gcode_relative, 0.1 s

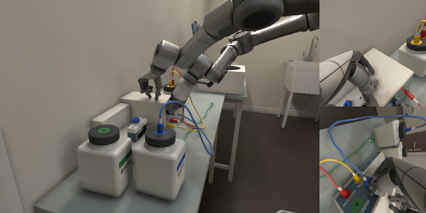R 724 41 132, 57 -29 -77, 9 95 -29, 0, tips 18 43 132, 19 57 132, 7 49 68, -11 47 60. L 805 32 187, -7 -19 -98, -94 35 0, 10, tips 16 -33 133, 17 -71 135, 7 -47 80, -11 -43 71. Base. Camera 530 874 452, 26 -91 -33, -96 -28 0

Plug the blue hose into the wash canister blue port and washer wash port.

T1 M100 (thumb) -1.0 -5.5 2.5
T1 M100 (index) -1.2 5.0 2.5
T1 M100 (middle) -0.5 -0.6 1.9
T1 M100 (ring) 0.0 -0.1 1.1
T2 G91 G1 X0.0 Y0.0 Z0.0 A0.0 B0.0 C0.0 S29.7
T2 M100 (thumb) 0.0 1.1 0.0
